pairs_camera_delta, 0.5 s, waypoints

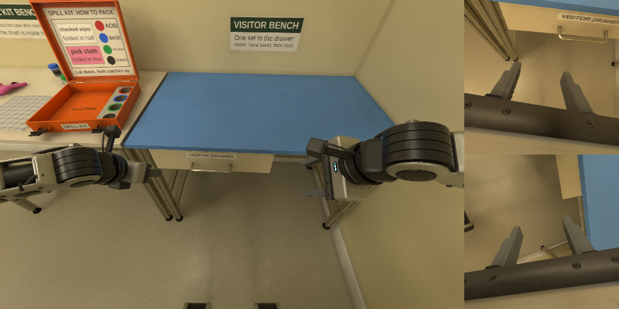R 178 54 424, -24 27 93, 5 -95 29, 60. L -247 48 533, 12 12 98, 98 16 -14, 60. Base. Head 0 48. Camera 1295, 0 -67 -74

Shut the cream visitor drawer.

R: position x=+0 y=+0 z=+0 | L: position x=-1 y=+2 z=-5 rotation rx=-0.4 ry=+0.3 rz=+0.4 | base forward=+0 left=+0 turn_left=+0.0
